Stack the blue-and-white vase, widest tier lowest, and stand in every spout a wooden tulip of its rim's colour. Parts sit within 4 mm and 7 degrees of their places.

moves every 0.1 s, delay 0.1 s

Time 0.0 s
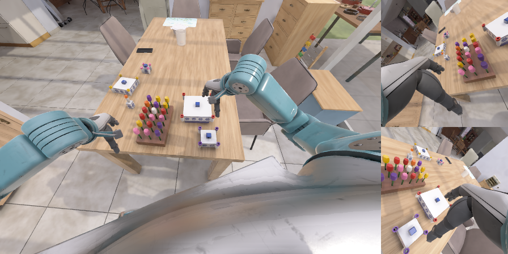C557 R518598343500600500465500594096t515488623i521606624m504606625e587588304 L430603309500600500535500406096t515512623i521394624m504394625e382575244 E479557

hold
B501502497
B502506490
B503511481
B506516472
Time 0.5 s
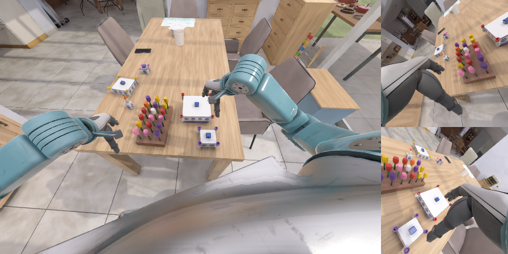C557 R518598343500600500465500594096t515488623i521606624m504606625e586588305 L430603309500600500535500406096t515512623i521394624m504394625e382575243 E479557

B508521462
B510526454
B511530447
B513534440
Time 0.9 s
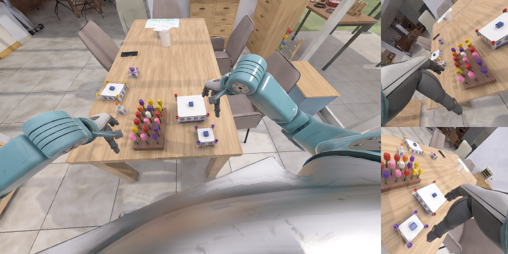C557 R518598343500600500465500594096t515488623i521606624m504606625e587588306 L430603309500600500535500406096t515512623i521394624m504394625e383575241 E479557

B515537434
B516540430
B517542426
B517543423
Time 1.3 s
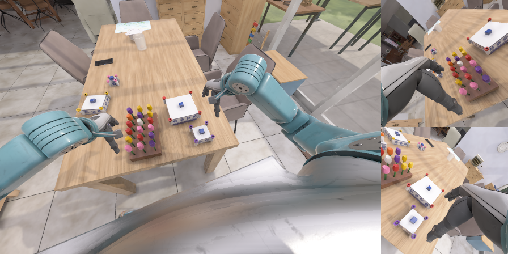C557 R518597343500600500465500594096t515488623i521606624m504606625e587588307 L430603309500600500535500406096t515512623i521394624m504394625e384575240 E479557

B518543422
B518543423
B517542424
B517541425
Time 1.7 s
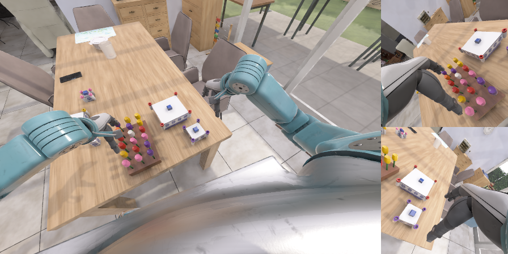C557 R518597343500600500465500594096t515488623i521606624m504606625e587588307 L430603309500600500535500406096t515512623i521394624m504394625e384575240 E479557

B516540429
B515538434
B514534439
B512530445
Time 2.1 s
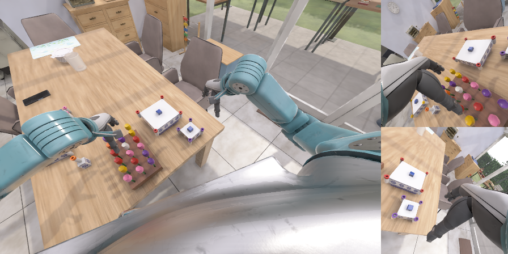C557 R518597343500600500465500594096t515488623i521606624m504606625e587588306 L430603309500600500535500406096t515512623i521394624m504394625e384575241 E479557

B510527452
B508522461
B506517470
B504512479
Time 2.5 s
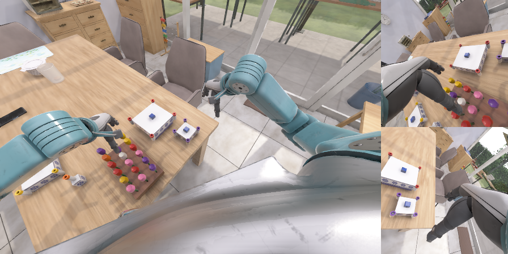C557 R518597343500600500465500594096t515488623i521606624m504606625e587588305 L430603309500600500535500406096t515512623i521394624m504394625e383575243 E479557

B502507488
hold
hold
hold
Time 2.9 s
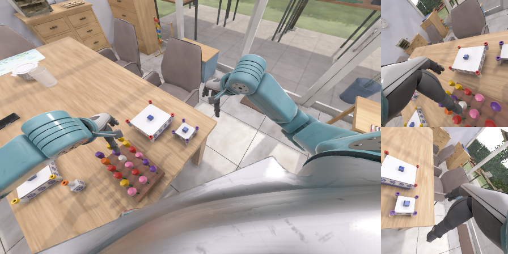C557 R518597343500600500465500594096t515488623i521606624m504606625e587588304 L430603309500600500535500406096t515512623i521394624m504394625e382575244 E479557

hold
hold
E505500
E526500
E558500
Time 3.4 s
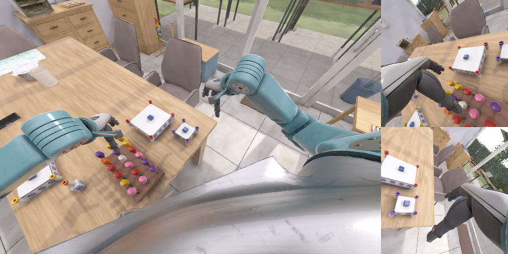C557 R518597343500600500465500594096t515488623i521606624m504606625e587588304 L430603309500600500535500406096t515512623i521394624m504394625e382575244 E480557

E590500
E612500
E618500
E605500
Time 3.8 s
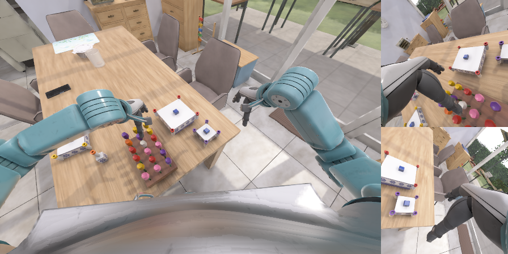C557 R552597330500600500497500600096t515488623i521606624m504606625e604588271 L458603327500600500503500400096t515512623i521394624m504394625e391575282 E499557

E576500
hold
hold
hold
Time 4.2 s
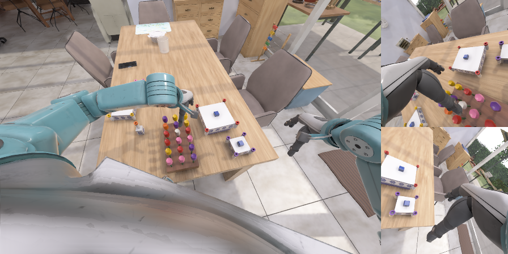C557 R583597304500600500535500594096t515488623i521606624m504606625e609588229 L494603335500600500465500406096t515512623i521394624m504394625e415575318 E521557

hold
hold
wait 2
Le502506497
Le506520489
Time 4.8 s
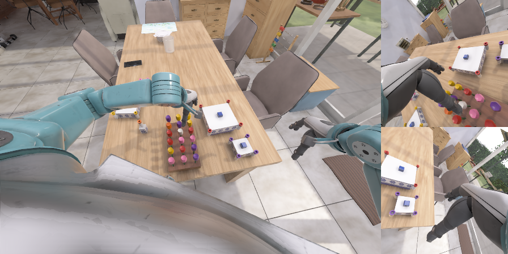C557 R585598302500600500537500593096t515488623i521606624m504606625e609588227 L496603335500600500463500407096t515512623i521394624m504394625e417575320 E522557

Le511530483
L500500500e514533479
Le517533477
Le520531475
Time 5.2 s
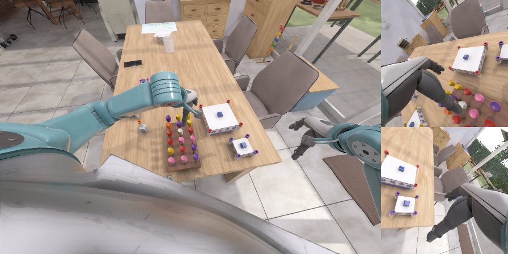C557 R585597302500600500537500593096t515488623i521606624m504606625e609588227 L496603335500600500463500407096t515512623i521394624m504394625e421586313 E522557

Le522530474
Le524527474
Le518518481
hold
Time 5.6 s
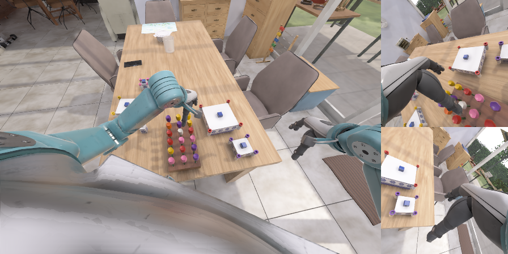C557 R585598302500600500537500593096t515488623i521606624m504606625e609588227 L496603335500600500463500407096t515512623i521394624m504394625e430599302 E522557

hold
L500500500
hold
L500500500t500498501i500502501m500503500
L496502503t500492501i500508501m500508500
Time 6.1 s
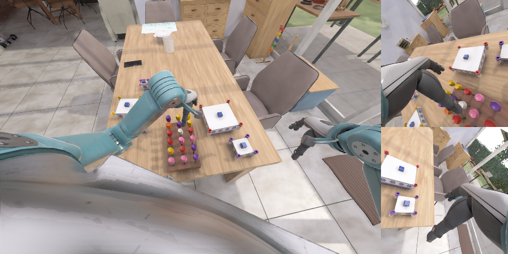C557 R585598302500600500537500593096t515488623i521606624m504606625e609588227 L496603335500600500463500407096t515512623i521394624m504394625e432600300 E522557

L490504506t500489501i500511501m500512500
L483507510500499500500t500488500i500513500m500512500
L477509514500498500500t500488500i500511500m500512500
L468512519500497500500t500488500i500511500m500512500
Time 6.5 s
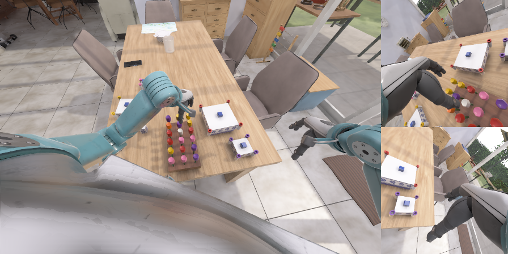C557 R585598302500600500537500593096t515488623i521606624m504606625e609588227 L491605339500600500464500407077t516500624i521408625m504407625e428600299 E522557

L462515522500496500500t500486500i500512500m500512500
L460517525500496500500t500487500i500512500m500512500
L459517526500495500500t500495500i500502500m500501500
L458518525500495500500t501486498i500508499m500504499
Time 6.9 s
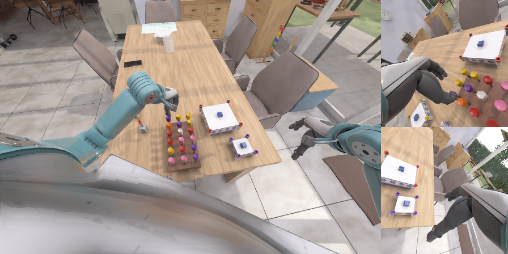C557 R585598302500600500537500593096t515488623i521606624m504606625e609588227 L475611349500600500470500405048t515484624i521422625m504421625e414598294 E522557

L458518525501495500500t500499500i500502500m500503500
L458518525501494500500t500495499i500506499
L459518525500494500500t501485497i500512498m500508499
L458518525500494501500t499502500i500499500m500501500
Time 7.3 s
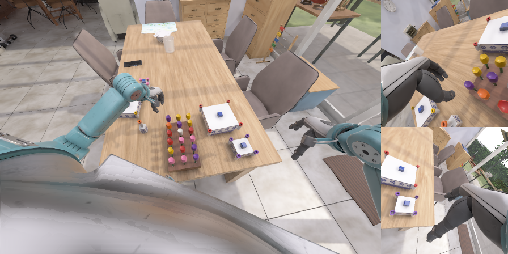C557 R585598302500600500537500593096t515488623i521606624m504606625e609588227 L457619359501600500478500403039t516479624i521426625m504424625e402595288 E522557

L458518525501494501500i500496501
L458517525501494500500
L458517525500494500500t500505501
L458516524500494500500
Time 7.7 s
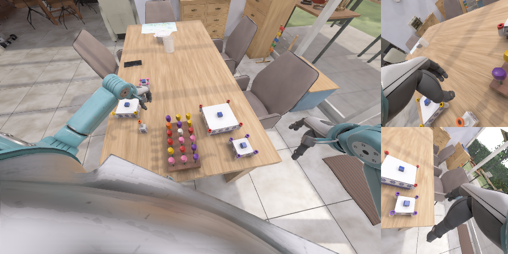C557 R585598302500600500537500593096t515488623i521606624m504606625e609588227 L438627370500600500486500401040t515480624i521425625m504425625e396592286 E522557

L457515525500494500500
L457515525501494500500
L457515525501494501500
L457515524500495501500
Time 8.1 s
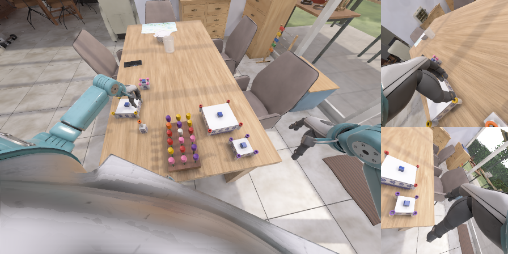C557 R585598302500600500537500593096t515488623i521606624m504606625e609588227 L420634381501600500495500400042t515482624i521425625m504425625e395589288 E522557

L458514523500496500500
L462514521501496500500
L467513519501497501500
L475513514500498501500
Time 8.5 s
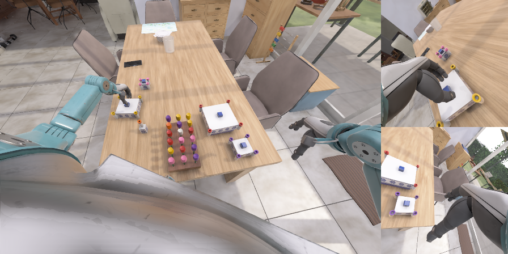C557 R585598302500600500537500593096t515488623i521606624m504606625e609588227 L402640391501600500501500400042t515482624i521425625m504425625e396586294 E522557

L481512510
L489511506500499500500
L496509503
L500506501
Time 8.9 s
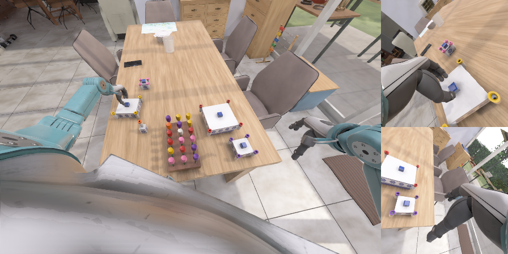C557 R585598302500600500537500593096t515488623i521606624m504606625e609588227 L395645394501600499503499400042t515482624i521425625m504425625e399585299 E522557

hold
L500501499
hold
hold
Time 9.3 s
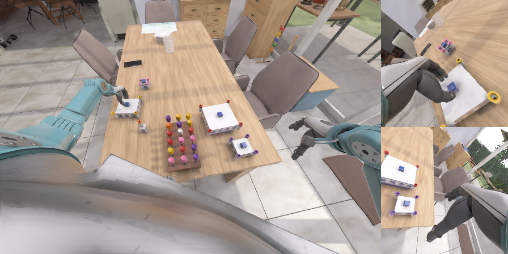C557 R585598302500600500537500593096t515488623i521606624m504606625e609588227 L395646394500600500503500400042t515482624i521425625m504425625e400585300 E522557

hold
L499504500
L498509500501499501500
L499513500
L500516500500500500500
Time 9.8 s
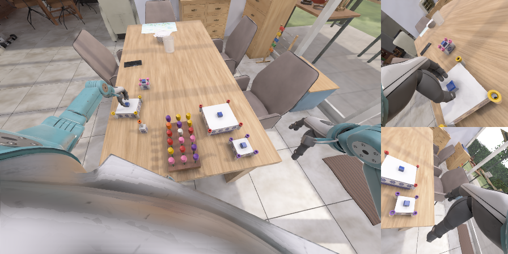C557 R585598302500600500537500593096t515488623i521606624m504606625e609588227 L395648394500600501504501400042t515482624i521425625m504425625e400586300 E522557

L500513500
L500509500
hold
hold
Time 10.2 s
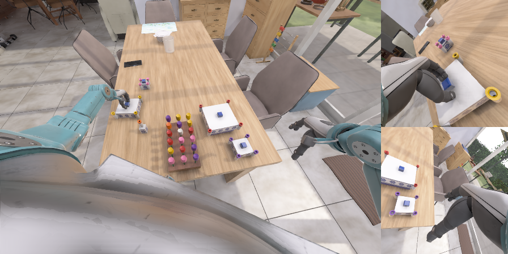C557 R585598302500600500537500593096t515488623i521606624m504606625e609588227 L395653394500600500503500400042t515482624i521425625m504425625e403587301 E522557

hold
Lt500494500i500506500m500505500
Lt500488500i500511500m500511500
Lt500488500i500512500m500512500
Lt500498500i500502500m500501500
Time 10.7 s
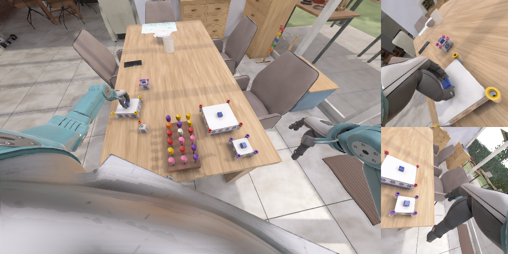C557 R585598302500600500537500593096t515488623i521606624m504606625e609588227 L395653394500600500503500400028t515474624i521432626m504432625e403587301 E522557

Lt501494498i500505498m500501499
Lt501486496i500509497m500503498
Lt502481494i499513496m500506498
L500500500
Lt501482494i499514496m500507498
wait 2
L500495500
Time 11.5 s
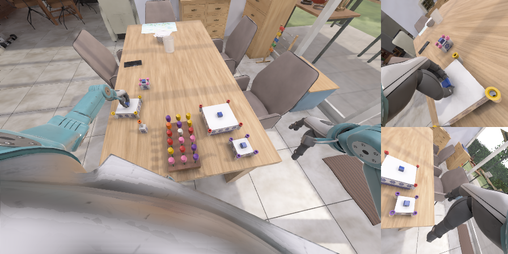C557 R585598302500600500537500593096t515488623i521606624m504606625e609588227 L395653394500600500503500400021t515470624i521435625m504434625e403587301 E522557

L501489500
L506482499
L513477498
L524473496500499500500
